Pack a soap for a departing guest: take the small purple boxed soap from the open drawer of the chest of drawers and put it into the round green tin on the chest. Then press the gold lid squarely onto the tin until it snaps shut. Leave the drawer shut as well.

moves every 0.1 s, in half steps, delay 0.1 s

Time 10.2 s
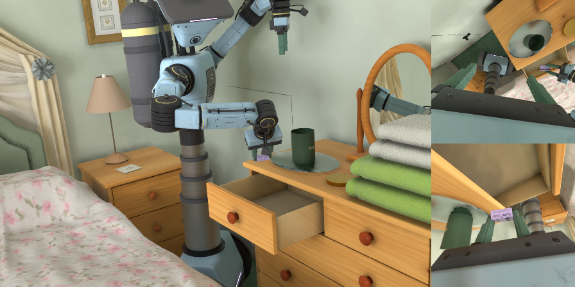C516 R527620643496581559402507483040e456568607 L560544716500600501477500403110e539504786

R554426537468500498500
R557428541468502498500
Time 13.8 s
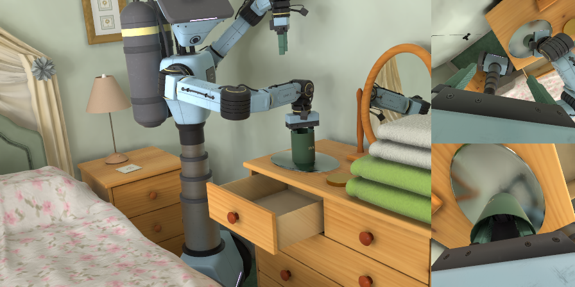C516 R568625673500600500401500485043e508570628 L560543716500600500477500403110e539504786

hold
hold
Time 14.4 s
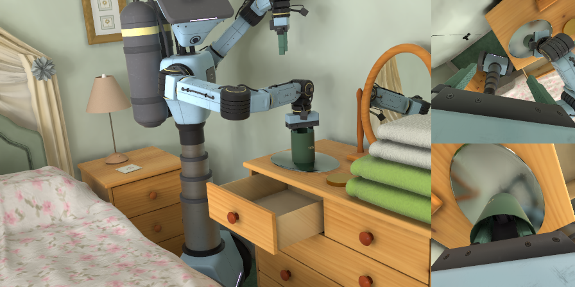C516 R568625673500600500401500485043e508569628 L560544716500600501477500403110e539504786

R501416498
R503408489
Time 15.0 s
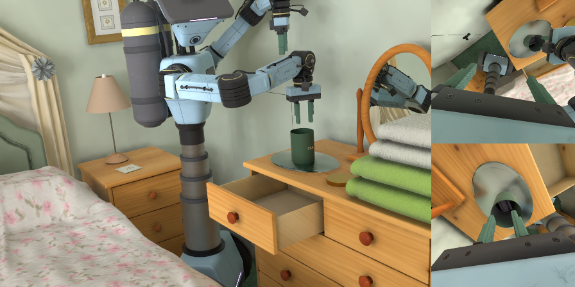C516 R570599667500600500401500484035e508559627 L559543716500600500477500403110e539504786

R532514396500500500540e489502491
R531526400498500501532e497506497
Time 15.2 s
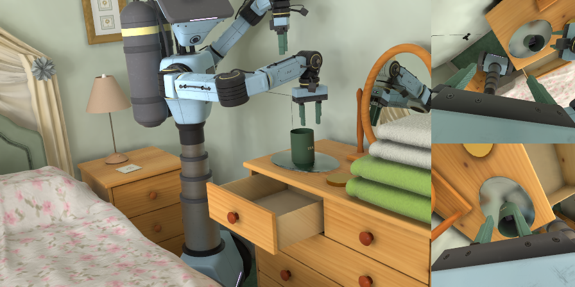C516 R573600655500600500401500485050e506558625 L560544716500600501477500403110e539504786

R530538405498500501540e498508501
R528550412500500500527
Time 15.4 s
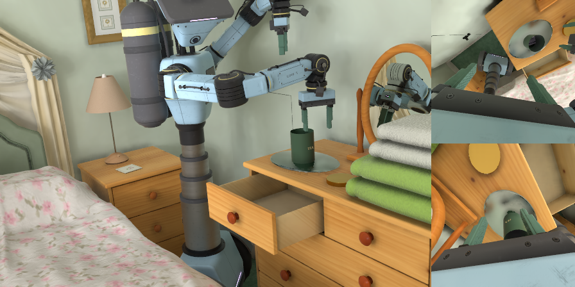C516 R576601647500600501401500485071e506558625 L560544716500600500477500403110e539504786

R526560418500500500517
R522566430
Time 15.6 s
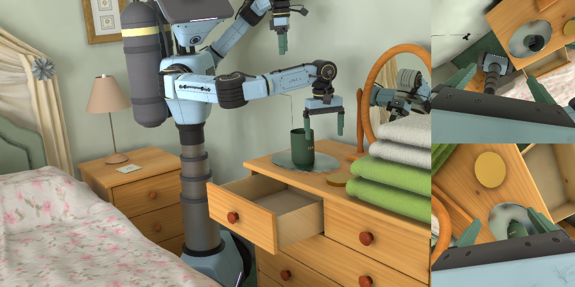C516 R579606637500600500401500485100e507560625 L560543716500600500477500403110e539504786

R521566438
R517558450
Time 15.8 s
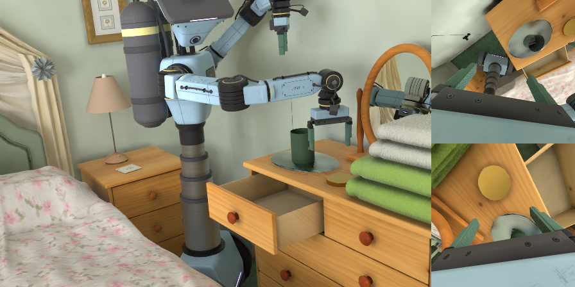C516 R582614626499600501401499485110e508563627 L560544716500600500477500403110e539504786

R514550459
R512540468
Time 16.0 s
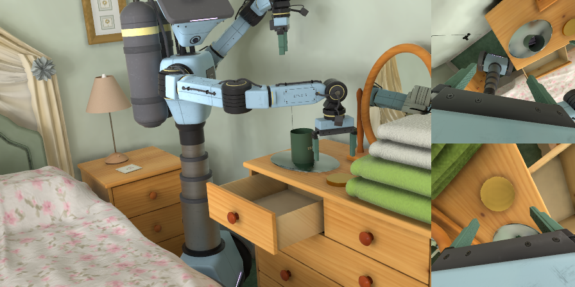C516 R584621620499600501401499485110e511565630 L560544716500600501477500403110e539504786

R510532475
R507518488
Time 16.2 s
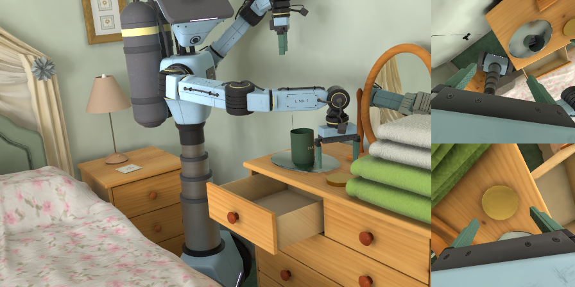C516 R586625617499600501401499485110e513567632 L560544716500600501477500403110e539504786

R501506498
hold
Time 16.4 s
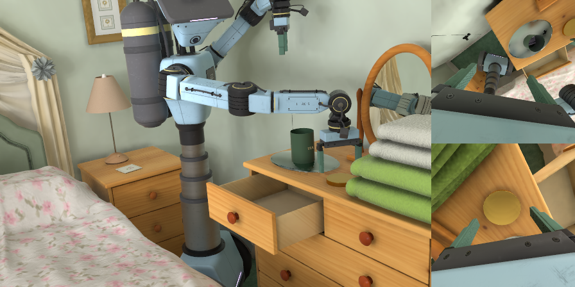C516 R586627615500600501401500485110e515568634 L560544716500600501477500403110e539504786

hold
R501512496
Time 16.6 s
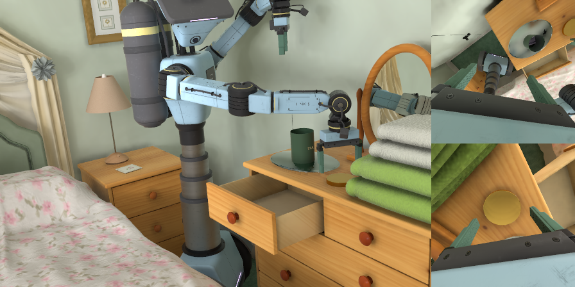C516 R586627615500600500401500485110e514568634 L560544716500600500477500403110e539504786

R502524491
R500532494
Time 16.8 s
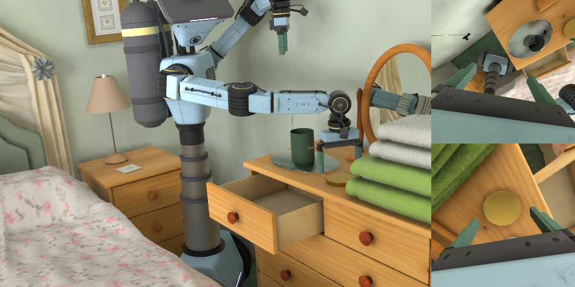C516 R586628615500600500401500485110e515568634 L560544716500600500477500403110e539504786

R501532498500500500496
R502528499
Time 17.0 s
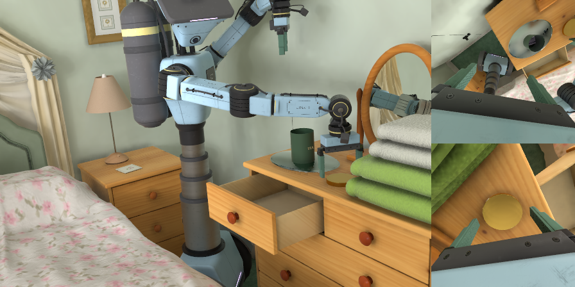C516 R586632614500600500401500485110e516570636 L560544716500600501477500403110e539504786

R500520500
R500510500
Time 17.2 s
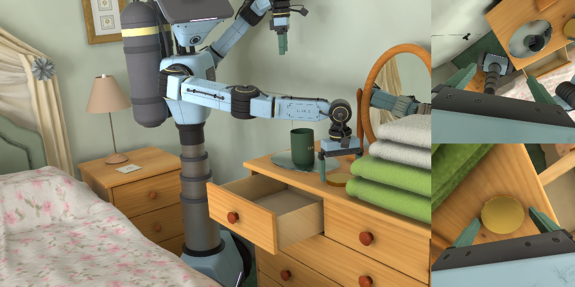C516 R587635614500600500401500485106e517571637 L560544716500600501477500403110e539504786

hold
R500500500
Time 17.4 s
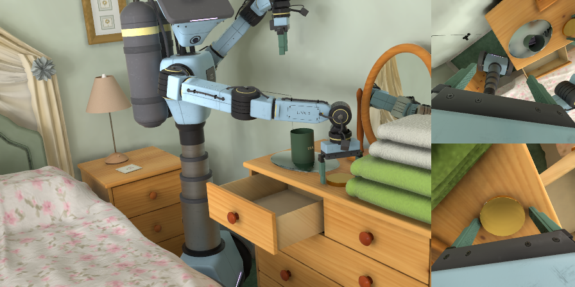C516 R587636614500600500401500485106e517572638 L560544716500600501477500403110e539504786

R500500500499500498460
R500500500500500500460
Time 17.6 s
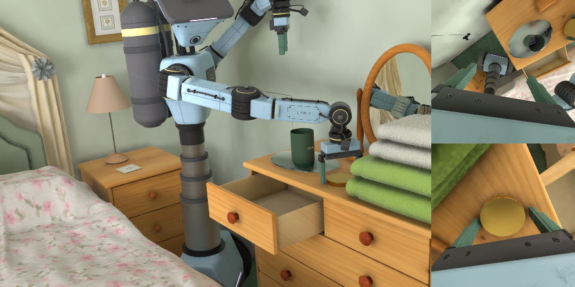C516 R587636614500600500401500485106e517572638 L560544716500600500477500403110e539504786

R500500500500500500460
R500500500500500500469
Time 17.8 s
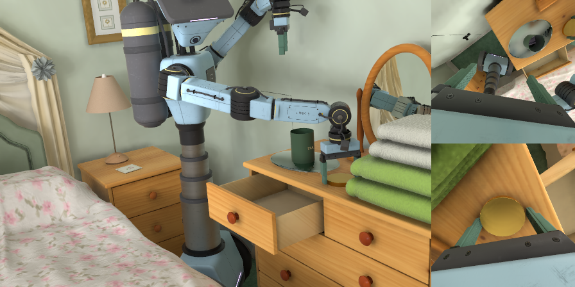C516 R587636614500600500401500485095e516572637 L560544716500600501477500403110e539504786

hold
hold
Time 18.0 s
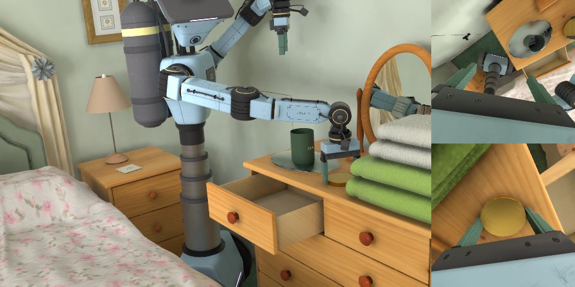C516 R587636614500600500401500485090e516572637 L560544716500600500477500403110e539504786

hold
hold
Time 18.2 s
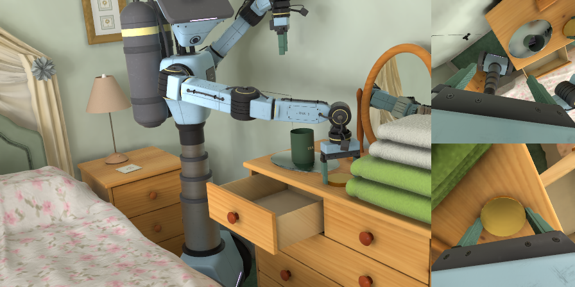C516 R586636613500600500401500485090e516572637 L560544716500600501477500403110e539504786

hold
R501480502
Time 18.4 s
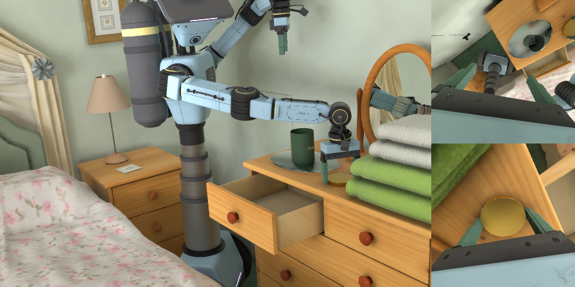C516 R586636614500600500401500485090e516572637 L560544716500600500477500403110e539504786

R500458506
R495440514
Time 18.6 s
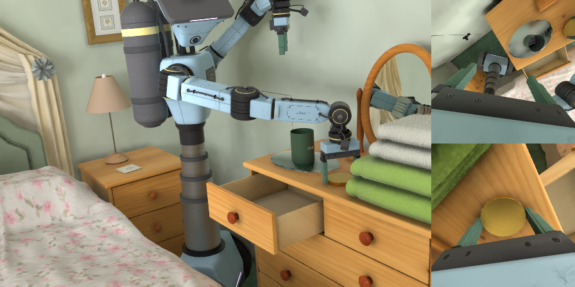C516 R586636614500600500401500485090e516572636 L560544716500600501477500403110e539504786

R491432521e479466468
R487426537e477462467
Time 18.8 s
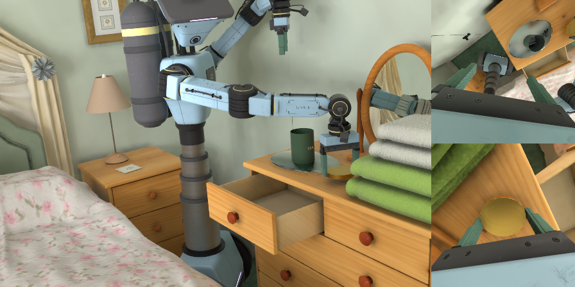C516 R586631615500600500401500485090e514569633 L560544716500600501477500403110e539504786

R483424552
R479428566504500501500
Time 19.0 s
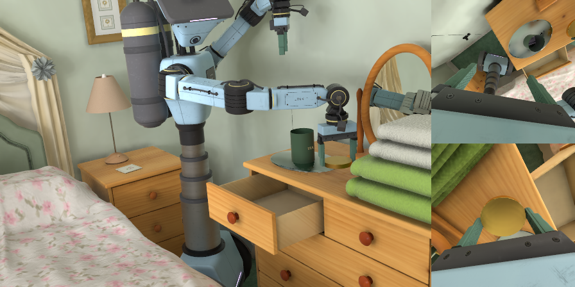C516 R585623617500600500401500485090e511565630 L560544716500600501477500403110e539504786

R476434573509500502500
R474442580509500502500
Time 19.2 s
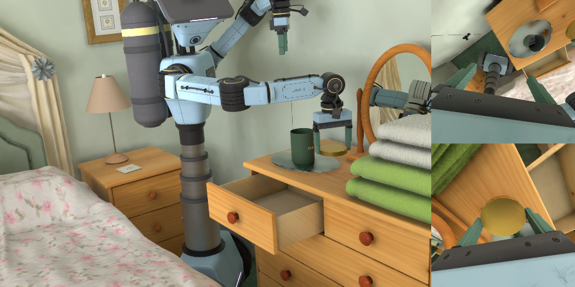C516 R583613626500600501401500485090e508562627 L560544716500600500477500403110e539504786

R474450586509500502500
R473462590509500502500
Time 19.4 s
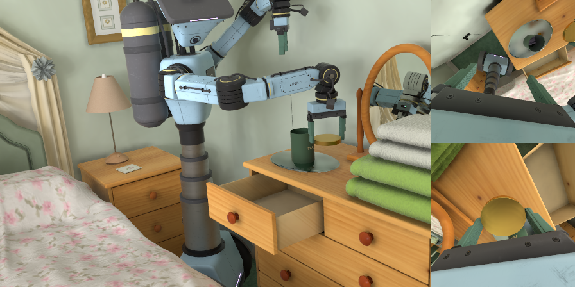C516 R580606634500600504401500485090e506560625 L560544716500600501477500403110e539504786

R471474591509500502500e499490496
R472486586509500502500
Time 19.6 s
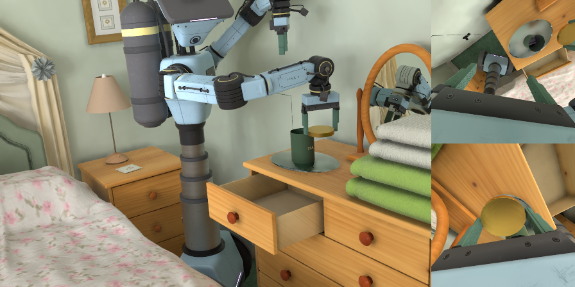C516 R577602644500600507401501485090e505560624 L560544716500600501477500403110e539504786

R476494579507500502500
R480500570505500503500
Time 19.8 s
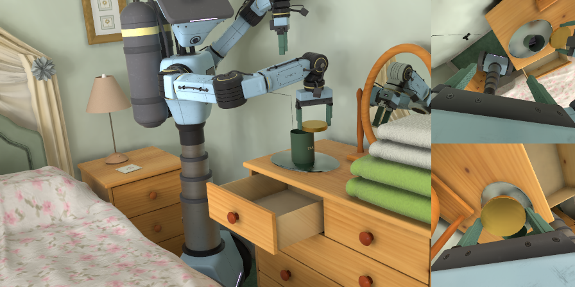C516 R573600653499600509401501485090e505559624 L560544716500600501477500403110e539504786

R481502559504500501500
R484500548
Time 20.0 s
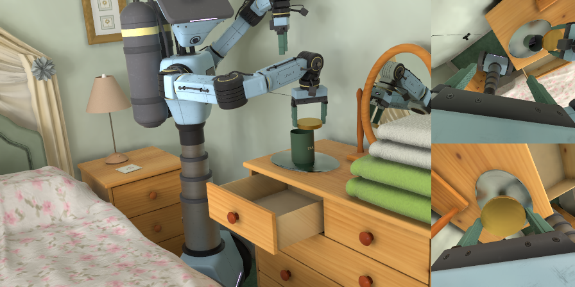C516 R571600660498599511401500485090e505559625 L560544716500600501477500403110e539504786

R489500534
R495500520
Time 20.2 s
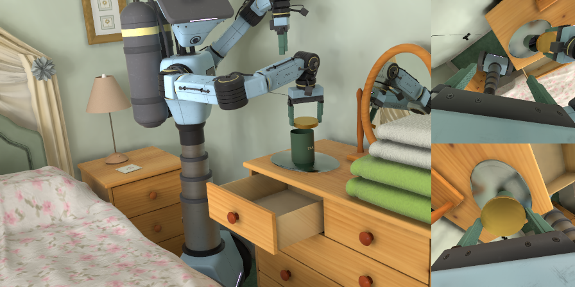C516 R569600665498599512401500485090e506560625 L560544716500600500477500403110e539504786

hold
hold
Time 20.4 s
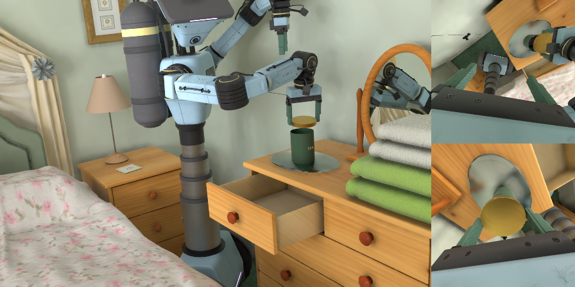C516 R568600669498599512401500485090e506560625 L560544716500600500477500403110e539504786

hold
R497510503
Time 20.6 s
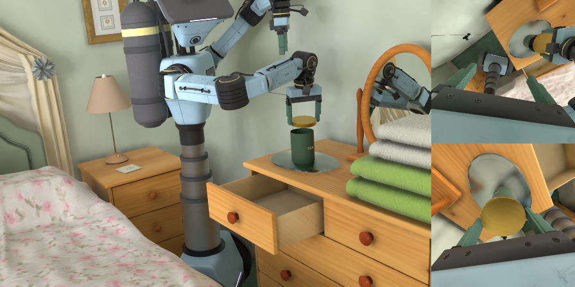C516 R568600669498599512401500485090e506560625 L560544716500600501477500403110e539504786

R493520506
R496526507
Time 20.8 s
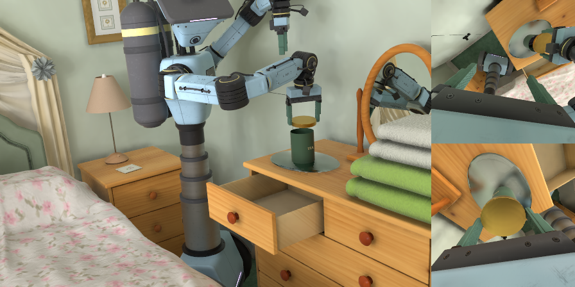C516 R568600669498599512401500485090e506560625 L560544716500600501477500403110e539504786

R498526509
R498522509
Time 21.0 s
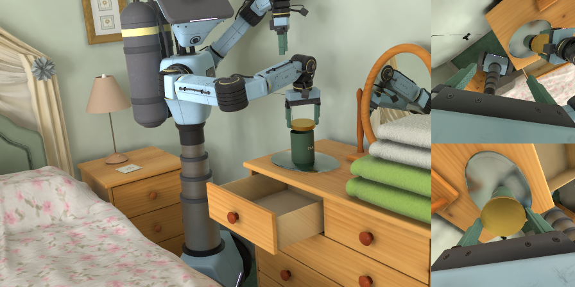C516 R568604670498599512401500485090e506562625 L560544716500600501477500403110e539504786

R498516509
R498508509
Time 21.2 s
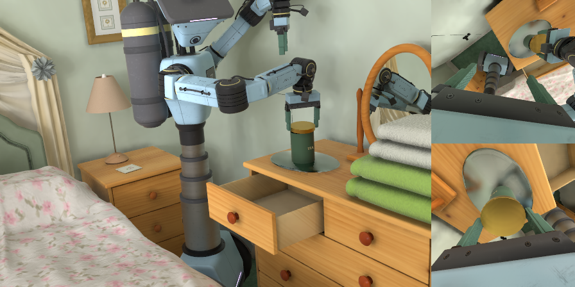C516 R567606671498599512401500485090e506563625 L560544716500600500477500403110e539504786

R499502511
R500502508496500499500
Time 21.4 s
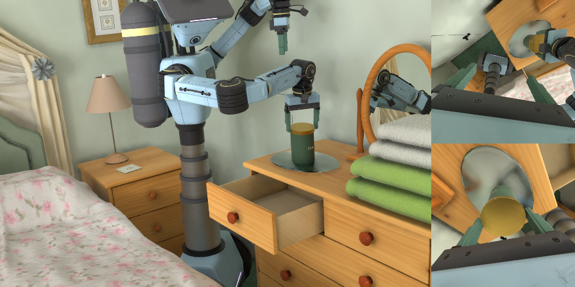C516 R567607672498599512401500485090e506564625 L560544716500600501477500403110e539504786

R501506502493500498500
R500506500489500499500
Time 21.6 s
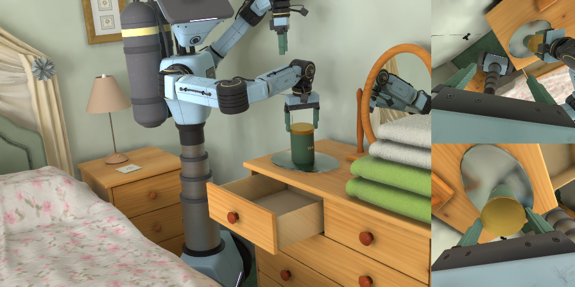C516 R567607673498599511401500485090e507564626 L560544716500600501477500403110e539504786

R499506498487500499500
R500508500487500499500
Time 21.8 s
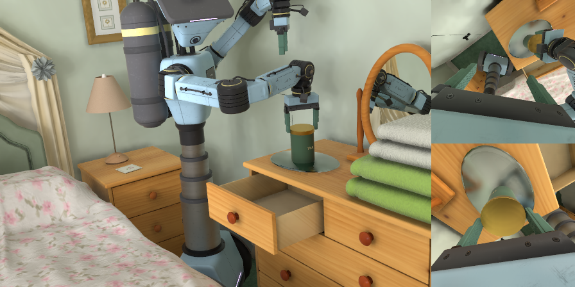C516 R567608673499600509401500485090e507563626 L560544716500600501477500403110e539504786

R500510500491500498500
R500506500496500499500
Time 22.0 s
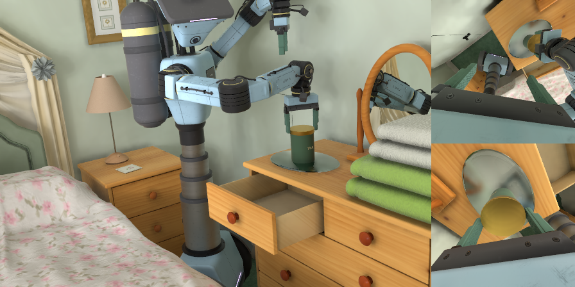C516 R567609673499600502401500485090e508563627 L560544716500600501477500403110e539504786

hold
hold
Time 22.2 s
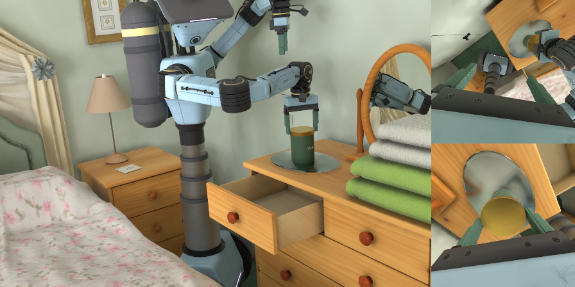C516 R567610673500600500401500485090e509563627 L560544716500600501477500403110e539504786

R500500500500500500510
hold
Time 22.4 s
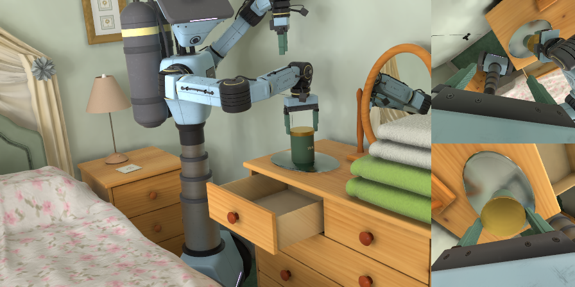C516 R567610673500600500401500485090e509563627 L560544716500600501477500403110e539504786

hold
hold
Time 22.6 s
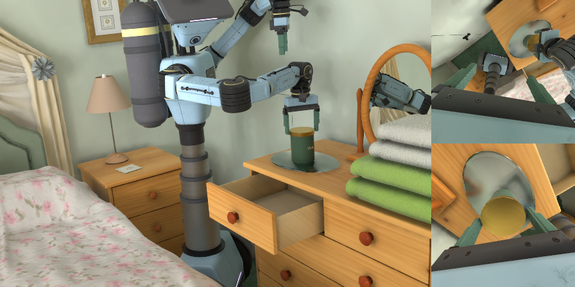C516 R567610673500600500401500485100e509563627 L560544716500600501477500403110e539504786

R500498500
R500482500
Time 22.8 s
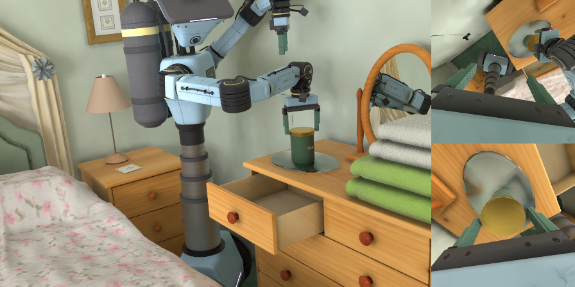C516 R567610673500600500401500485100e509563627 L560544716500600501477500403110e539504786

R500468500500500500464
R500476500
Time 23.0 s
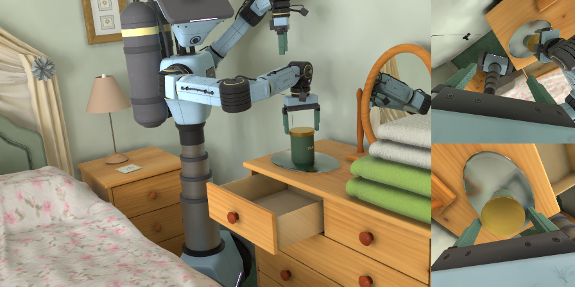C516 R567608673500600500401500485100e509563627 L560544716500600501477500403110e539504786

hold
R500500500
